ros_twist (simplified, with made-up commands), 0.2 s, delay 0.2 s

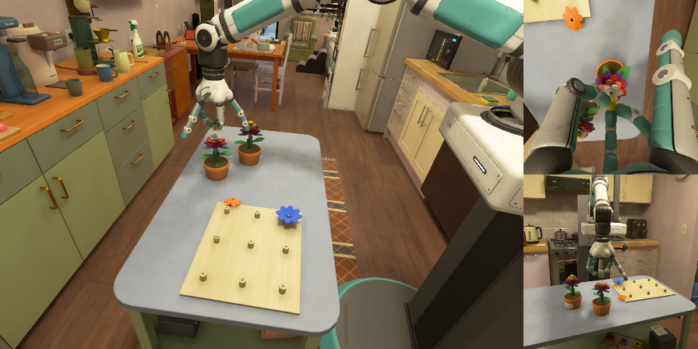R 751 -87 175, 0 0 -100, 62 -78 0, 12, tips 0 -14 132, 100 -33 140, 9 11 132, -8 11 132, -89 -29 145. Base. Camera 449 639 546, 17 -81 -57, -97 -24 6

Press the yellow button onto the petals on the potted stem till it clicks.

twist: {linear: {x: -0.001, y: 0.008, z: -0.032}, angular: {x: 0.00, y: 0.00, z: 0.00}}
gripper: {position: 0.000}
thumb: {thumb_x: 0.000, thumb_y: 0.000, thumb_z: 0.000}
index: {index_x: 0.000, index_y: 0.000, index_z: 0.000}
middle: {middle_x: 0.000, middle_y: 0.000, middle_z: 0.000}
ring: {ring_x: 0.000, ring_y: 0.000, ring_z: 0.000}
little: {little_x: 0.000, little_y: 0.000, little_z: 0.000}
cmd_vel: {linear: {x: 0.000, y: 0.000}, angular: {z: 0.00}}
